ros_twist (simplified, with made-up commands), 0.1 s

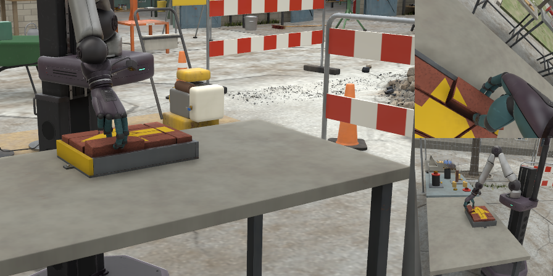R 371 -248 882, -15 6 -99, 93 -33 -16, 42, tips 15 18 125, 23 75 126, 6 75 125, -10 42 56, -22 42 51. Base. Camera 1632 -1463 1340, -60 76 -25, 79 62 0

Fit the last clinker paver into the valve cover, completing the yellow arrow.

twist: {linear: {x: -0.003, y: -0.009, z: -0.034}, angular: {x: 0.00, y: 0.00, z: 0.00}}
gripper: {position: 0.027}
thumb: {thumb_x: -0.011, thumb_y: -0.079, thumb_z: 0.041}
index: {index_x: 0.007, index_y: 0.038, index_z: 0.013}
middle: {middle_x: 0.002, middle_y: 0.048, middle_z: 0.020}
ring: {ring_x: 0.004, ring_y: 0.016, ring_z: -0.005}
little: {little_x: 0.000, little_y: 0.000, little_z: 0.000}
cmd_vel: {linear: {x: 0.000, y: 0.000}, angular: {z: 0.00}}
